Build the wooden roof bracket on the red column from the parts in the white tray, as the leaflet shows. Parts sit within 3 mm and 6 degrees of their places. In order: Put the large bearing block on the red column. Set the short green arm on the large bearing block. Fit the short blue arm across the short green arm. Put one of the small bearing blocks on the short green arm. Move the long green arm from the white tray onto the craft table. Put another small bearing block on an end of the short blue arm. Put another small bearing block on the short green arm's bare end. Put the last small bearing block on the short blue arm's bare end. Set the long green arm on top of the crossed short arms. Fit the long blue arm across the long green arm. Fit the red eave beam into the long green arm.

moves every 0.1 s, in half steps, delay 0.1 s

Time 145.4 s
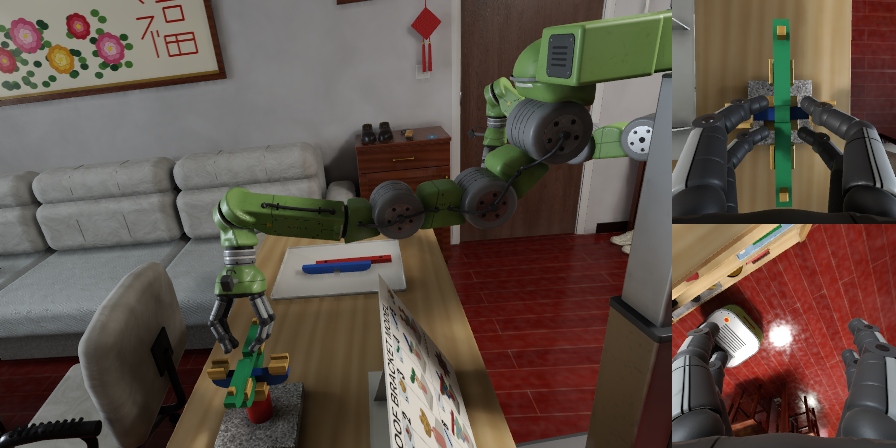C523 R620611585496600501550501587126t518426647i518574647m482574647r482426647e656577521 L442619411491590456401495511032t519524647i518476647m482476646r482524647e524576441

L535482604504534521500
L540510615504536521500
L538522616505538519500
L538532614506538518500
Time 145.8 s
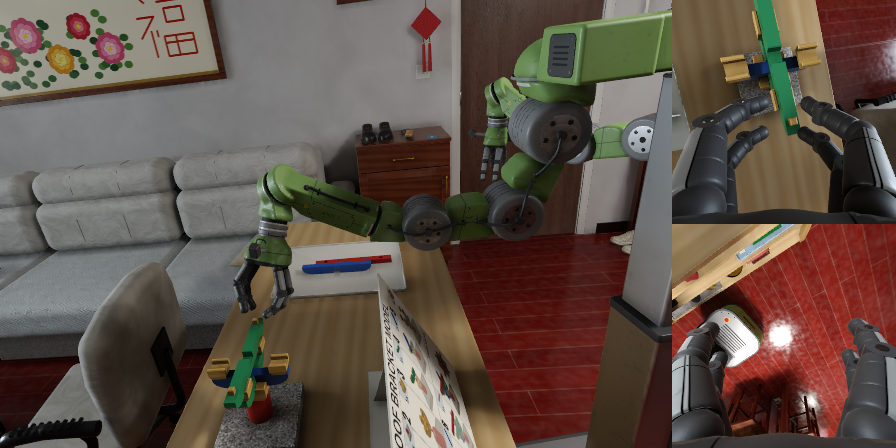C523 R620611585496600500550502587126t518426647i518574647m482574647r482426647e656577521 L447617431469588463407481532032t519524647i518476647m482476646r482524647e536587447

L539536612506538515500
L540536610506538515500
L540534610507538513500
L542536612507538511500
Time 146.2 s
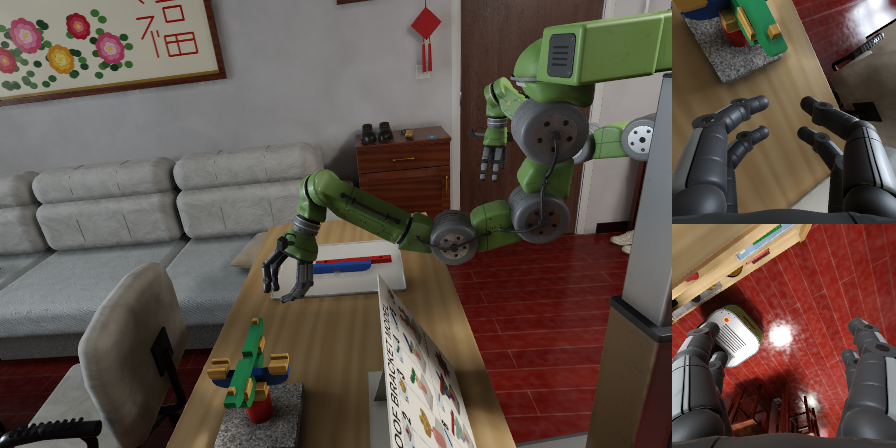C523 R620611585496600501550502587126t518426647i518574647m482574647r482426647e656577521 L454625455451584477422469555032t519524647i518476647m482476646r482524647e552600452

L542534609507540508500
L540534608506540505500
L542534609504540501500
L543534607504538498500
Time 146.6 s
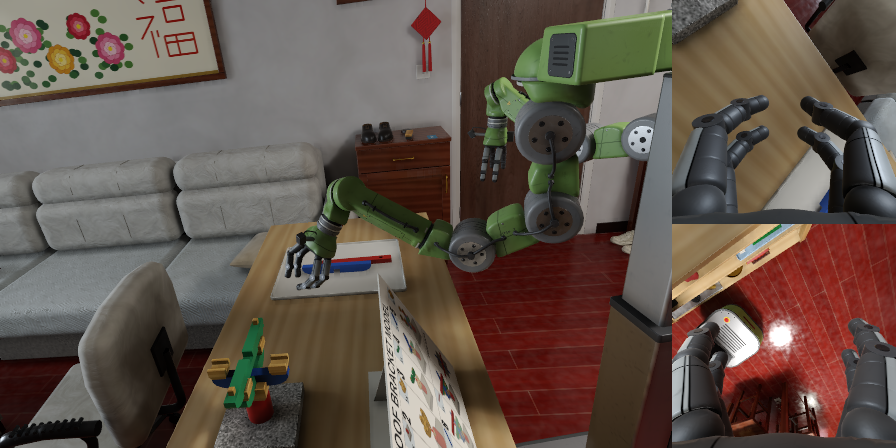C523 R620611585496600501550502587126t518426647i518574647m482574647r482426647e656577521 L462632480443582495442464573032t519524647i518476647m482476646r482524647e564608454

L543532607502538494500
L543532607500538490500
L542532609498540486500
L543530607496540482500
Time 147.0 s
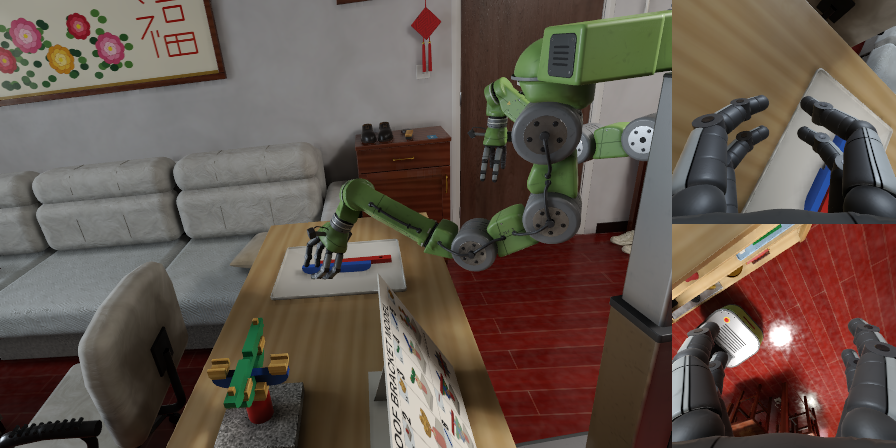C523 R620611585496600501550502587126t518426647i518574647m482574647r482426647e656577521 L471639503448585511462466586032t519524647i518476647m482476646r482524647e567609458

L545532609493538479500
L543530607490538477500
L544530606485538473500
L544532606482536468500
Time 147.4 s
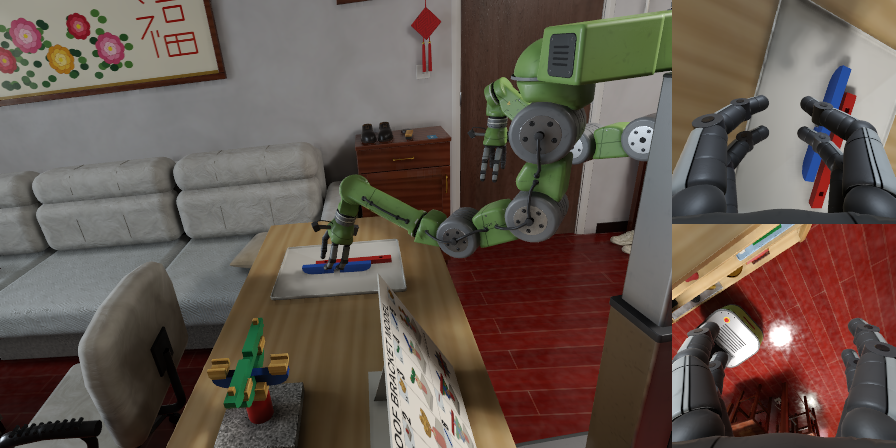C523 R620611585496600501550501587126t518426647i518574647m482574647r482426647e656577521 L480647526466593517483477596032t519524647i518476647m482476646r482524647e562606467

L542534602479534466500
L536532587479528468500
L530528569480522474500
L521522544485516480500
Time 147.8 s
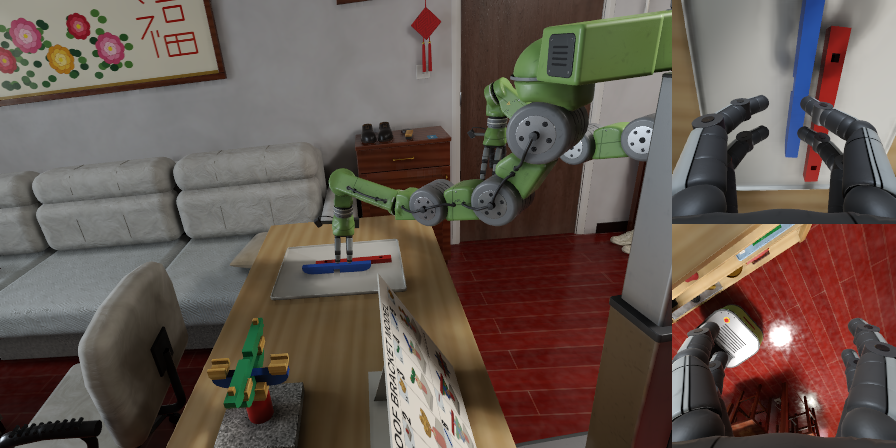C523 R620611585496600501550501587126t518426647i518574647m482574647r482426647e656577521 L489656548494600504503496600032t519524647i518476647m482476646r482524647e547588490

L514514521491508488500
L508506503497502495500
hold
hold
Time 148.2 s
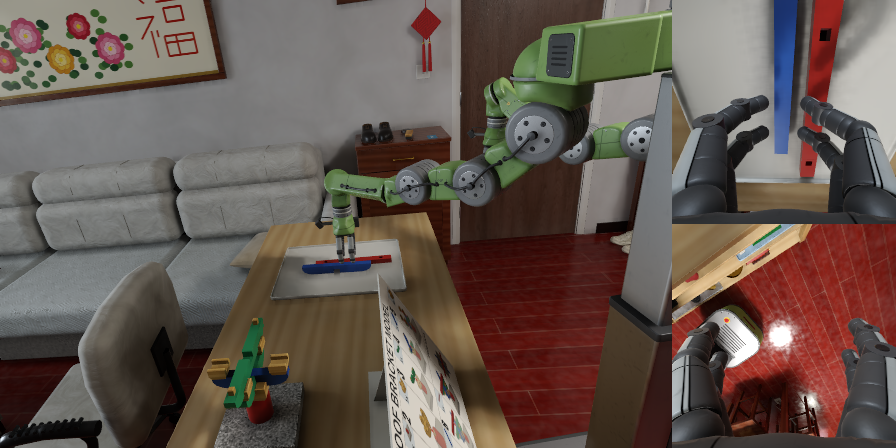C523 R620611585496600501550502587126t518426647i518574647m482574647r482426647e656577521 L491658551500600500507500600032t519524647i518476647m482476646r482524647e544582496

hold
hold
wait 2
L504496495
hold
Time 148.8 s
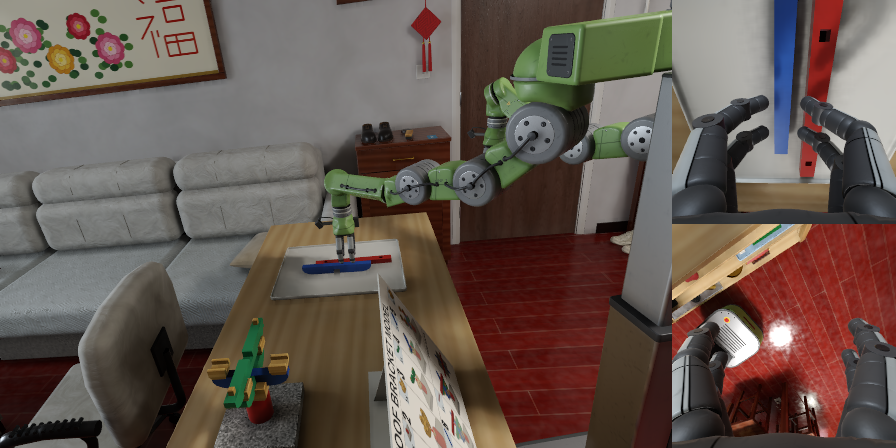C523 R620611585496600501550502587126t518426647i518574647m482574647r482426647e656577521 L491658551500600500507500600032t519524647i518476647m482476646r482524647e544582496

hold
hold
L508504496500502500500
L512512494
L509522495500502500500
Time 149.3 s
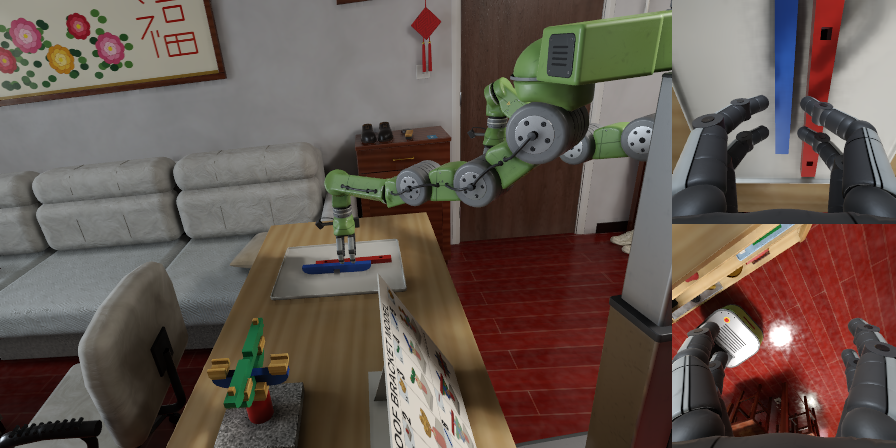C523 R620611585496600501550502587126t518426647i518574647m482574647r482426647e656577521 L491659551500600500508500600032t519524647i518476647m482476646r482524647e544582495

L505526497
L504520495
L502512497
L502504497
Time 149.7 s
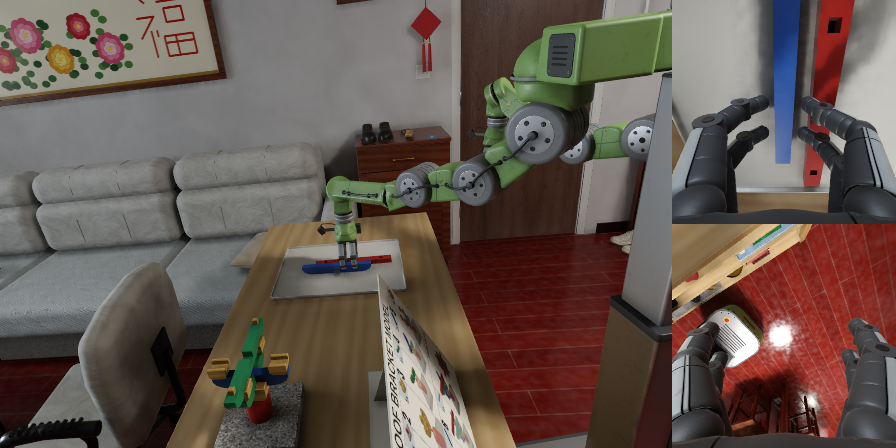C523 R620611585496600501550502587126t518426647i518574647m482574647r482426647e656577521 L492664551500600500508500600032t519524647i518476647m482476646r482524647e544584496

hold
hold
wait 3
Lt500494499i500506499m500505500r500495500
hold
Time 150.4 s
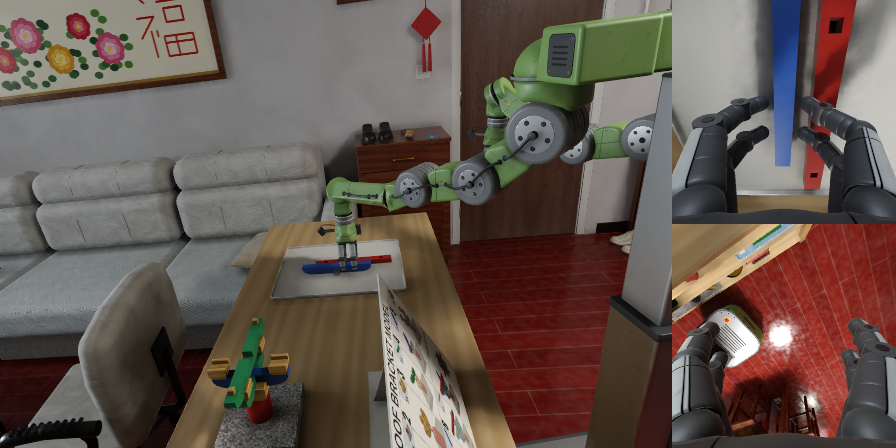C523 R620611585496600501550502587126t518426647i518574647m482574647r482426647e656577521 L492665551500600500508500600031t519524647i518477647m482476646r482523647e544584496

Lt500494500i500505500r500495500
Lt500495500i500504500m500505500r500495500
Lt500495500i500504500r500495500
Lt500499500i500502500m500505500r500495500
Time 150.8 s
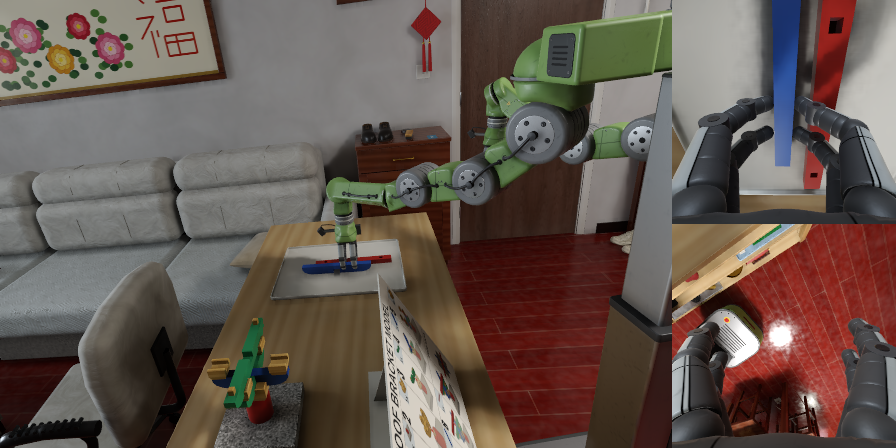C523 R620611585496600501550502587126t518426647i518574647m482574647r482426647e656577521 L492665551500600500508500600018t519516647i518482647m482482646r482517647e544584496

Lt500499500m500501500r500499500
Lt500494498i500508497m500507497r500493497
Lt500490496i500514495m500513495r500487495
Lt500487495i500518493m500517493r500483493
Lt500488495i500517493m500516494
hold
L504486495t500489495
L504470495
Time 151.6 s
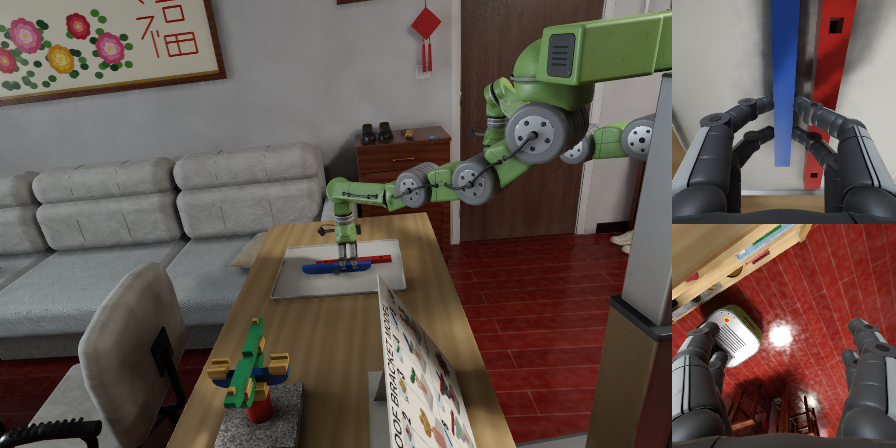C523 R620611585496600501550502587126t518426647i518574647m482574647r482426647e656577521 L492665551500600500508500600015t519514646i518484646m482484646r482515646e544584496

L499452479502500501500
Re499500502 L489436449503500505500e517514455
L481434417505500507500
L476438395507498508500
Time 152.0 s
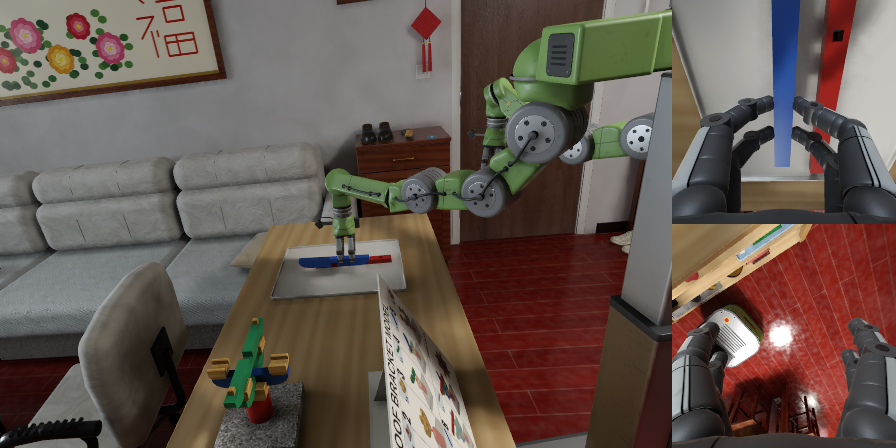C523 R620611585496600500550502587126t518426647i518574647m482574647r482426647e656577521 L490654544498600502508498600015t519514646i518484646m482484646r482515646e546586490

L475446386505498507500
L472450384502498507500
L469454384501498506500
L469456384499498507500
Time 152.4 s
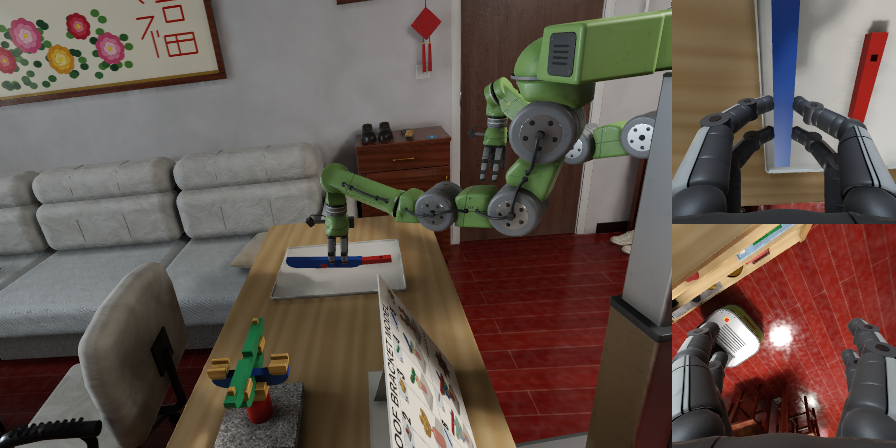C523 R620611585496600500550502587126t518426647i518574647m482574647r482426647e656577521 L484643522492600506507494600015t519514646i518484646m482484646r482515646e551591475

L470456383
L470456383498500506500
L469456381
L470456383496498505500
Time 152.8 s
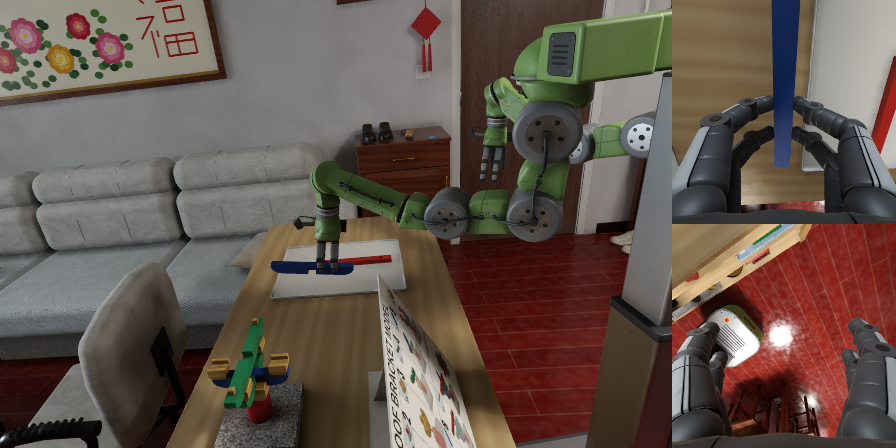C523 R620611585496600500550502587126t518426647i518574647m482574647r482426647e656577521 L478635498488599506507494600015t519514646i518484646m482484646r482515646e553591463

L470456383
L470456383494498501500
L469456381
L469456384496498499500
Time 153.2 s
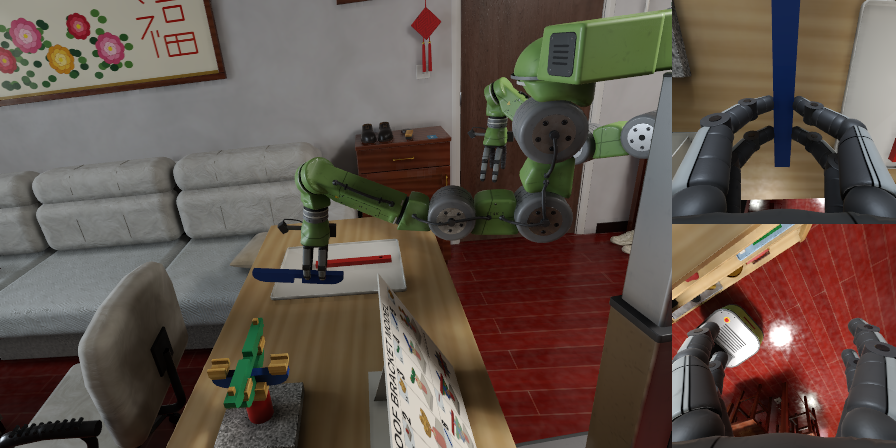C523 R620611585496600500550502587126t518426647i518574647m482574647r482426647e656577521 L471626474487599504506497600015t519514646i518484646m482484646r482515646e552587454

L469454384494498498500
L470456385494498498500
L470454385495498496500
L470456385497498495500
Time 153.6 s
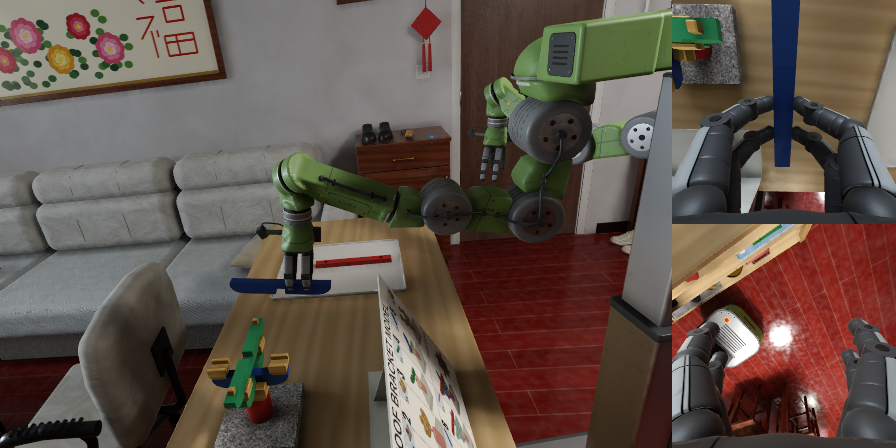C523 R620611585496600501550502587126t518426647i518574647m482574647r482426647e656577521 L464617449488599501504500600015t519514646i518484646m482484646r482515646e546579446

L470456385497498495500
L470462383497498495500
L469474381498498493500
L469492381499498492500e442466444
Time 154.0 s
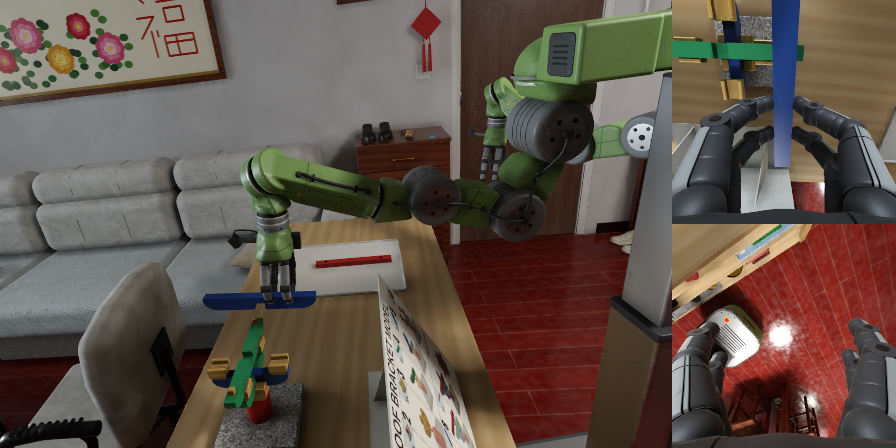C523 R620611585496600501550502587126t518426647i518574647m482574647r482426647e656577521 L457609422495600499503501600015t519514646i518484646m482484646r482515646e534566434

L475516399501500493500
L483544428502500494500
L491552463500500497500
L498544486
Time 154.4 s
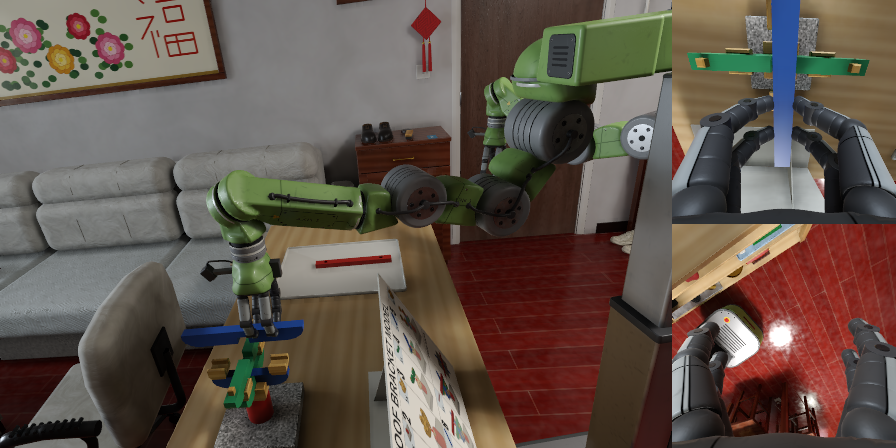C523 R620611585496600501550501587126t518426647i518574647m482574647r482426647e656577521 L453615407500600501503499600015t519514646i518484646m482484646r482515646e527563426

L501526498499500502500
hold
L503500500
hold
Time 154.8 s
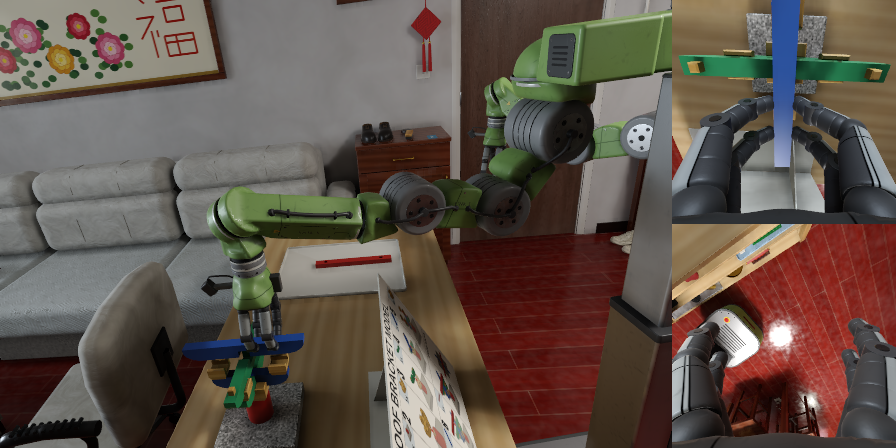C523 R620611585496600500550502587126t518426647i518574647m482574647r482426647e656577521 L453619406500600500503500600015t519514646i518484646m482484646r482515646e527567425

hold
hold
hold
L504498501
hold
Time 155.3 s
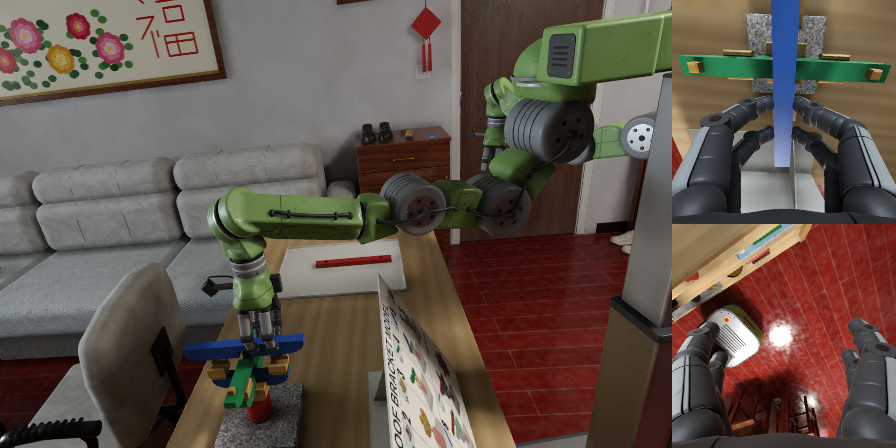C523 R620611585496600501550502587126t518426647i518574647m482574647r482426647e656577521 L452620406500600500503500600015t519514646i518484646m482484646r482515646e527567425

L503498500
hold
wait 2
L501500498
L498504499502500501500
